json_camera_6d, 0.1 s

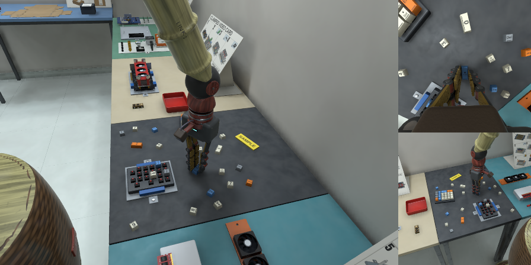R -4 97 721, -5 78 62, 82 38 -42, 19. Camera 552, 5 -78 -62
{"arm": {"position": [-0.004, 0.097, 0.721], "rotation": [0.564, -0.493, 0.662, 0.824, 0.381, -0.419], "gripper": 0.019}}

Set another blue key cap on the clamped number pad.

{"arm": {"position": [-0.004, 0.097, 0.721], "rotation": [0.565, -0.493, 0.661, 0.824, 0.381, -0.419], "gripper": 0.010}}
